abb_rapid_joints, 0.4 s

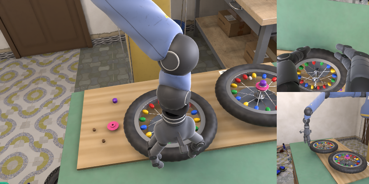R joints 89 17 -124 59 -59 16 -128, 960 -182 135, -1 1 -100, -8 -100 -1, 80, tips 0 -52 176, 15 50 178, -15 50 178. Torso joints 878. Camera 1360 -313 789, -74 9 -67, 22 97 -11
MoveAbsJ [89.1,16.8,-123.8,59.1,-59.2,16.1,-128.1], vmax, fine, tool0;
g_MoveTo 79.8;
Set_thumb [0.0,-51.9,176.4];
Set_index [15.2,50.2,177.8];
Set_middle [-15.2,50.5,178.2];
Set_torso [878.3];

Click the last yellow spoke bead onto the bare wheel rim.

MoveAbsJ [86.2,14.4,-125.0,53.1,-57.6,17.2,-130.2], vmax, fine, tool0;
g_MoveTo 79.5;
Set_thumb [0.0,-52.0,176.3];
Set_index [15.2,50.0,178.7];
Set_middle [-15.2,50.4,178.4];
